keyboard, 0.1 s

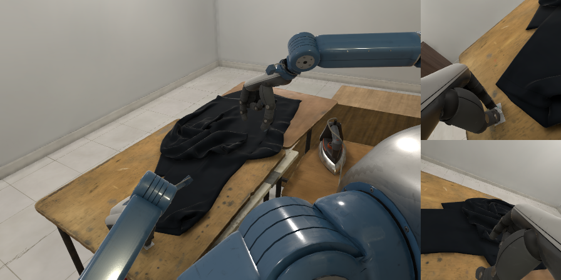R 117 465 896, -14 99 -9, -58 -1 81, 46, tips 21 20 176, 21 113 178, 9 62 106, -14 57 94, -30 56 84. L -241 677 601, 0 100 0, 79 0 -61, 0, tips 21 -54 177, 24 -73 178, 9 -61 92, -14 -58 82, -31 -58 74. Camera 778, -3 51 86, 100 7 0

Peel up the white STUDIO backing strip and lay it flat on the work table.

R> x1 L> a1 r6 little 0 -1 -1
